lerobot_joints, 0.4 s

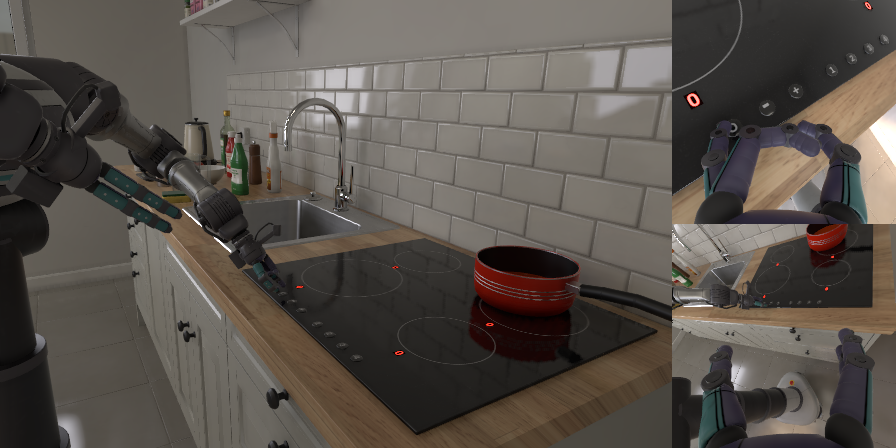R joints 143 49 29 130 7 -16 21, 297 -66 1192, 20 82 -54, 86 -41 -30, 83, tips 0 -50 96, 8 49 97, -8 49 97. L joints 153 115 -9 120 19 40 -28, 289 301 950, 64 -3 -77, 13 -98 15, 23, tips 0 16 92, 8 14 64, -8 -49 97. Torso joints 490. Camera 589 -446 1286, -24 93 -26, 97 26 1
{"right_j1.pos": 143.4, "right_j2.pos": 48.8, "right_j3.pos": 28.6, "right_j4.pos": 129.5, "right_j5.pos": 6.8, "right_j6.pos": -16.0, "right_j7.pos": 21.5, "right_grip.pos": 100, "right_thumb_x.pos": 0.0, "right_thumb_y.pos": -49.8, "right_thumb_z.pos": 96.1, "right_index_x.pos": 7.6, "right_index_y.pos": 49.0, "right_index_z.pos": 96.9, "right_middle_x.pos": -7.6, "right_middle_y.pos": 49.0, "right_middle_z.pos": 96.9, "left_j1.pos": 153.1, "left_j2.pos": 114.8, "left_j3.pos": -9.4, "left_j4.pos": 120.2, "left_j5.pos": 19.3, "left_j6.pos": 40.1, "left_j7.pos": -28.3, "left_grip.pos": 27, "left_thumb_x.pos": 0.0, "left_thumb_y.pos": 16.4, "left_thumb_z.pos": 91.9, "left_index_x.pos": 7.6, "left_index_y.pos": 14.0, "left_index_z.pos": 64.1, "left_middle_x.pos": -7.6, "left_middle_y.pos": -49.5, "left_middle_z.pos": 96.6, "t1.pos": 490.3}

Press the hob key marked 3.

{"right_j1.pos": 143.4, "right_j2.pos": 48.9, "right_j3.pos": 28.5, "right_j4.pos": 129.6, "right_j5.pos": 6.8, "right_j6.pos": -16.0, "right_j7.pos": 21.5, "right_grip.pos": 100, "right_thumb_x.pos": 0.0, "right_thumb_y.pos": -49.8, "right_thumb_z.pos": 96.1, "right_index_x.pos": 7.6, "right_index_y.pos": 49.0, "right_index_z.pos": 96.9, "right_middle_x.pos": -7.6, "right_middle_y.pos": 49.0, "right_middle_z.pos": 96.9, "left_j1.pos": 137.6, "left_j2.pos": 99.1, "left_j3.pos": -0.4, "left_j4.pos": 121.0, "left_j5.pos": 24.8, "left_j6.pos": 23.8, "left_j7.pos": -29.7, "left_grip.pos": 27, "left_thumb_x.pos": 0.0, "left_thumb_y.pos": 16.5, "left_thumb_z.pos": 92.0, "left_index_x.pos": 7.6, "left_index_y.pos": 14.0, "left_index_z.pos": 64.6, "left_middle_x.pos": -7.6, "left_middle_y.pos": -49.4, "left_middle_z.pos": 96.7, "t1.pos": 490.5}
